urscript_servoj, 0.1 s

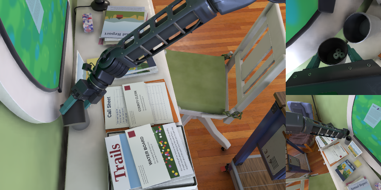R joints 25 49 17 83 -112 -21 -24, 1113 -211 179, 72 32 -62, -47 -44 -77, 75. Camera 933 286 897, -7 -59 -80, -99 12 0
servoj([0.4335, 0.8603, 0.2992, 1.4458, -1.9517, -0.3646, -0.4205])
rq_move(80)

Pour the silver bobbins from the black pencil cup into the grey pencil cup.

servoj([0.5028, 0.9096, 0.3507, 1.4059, -1.9106, -0.5078, -0.3549])
rq_move(104)
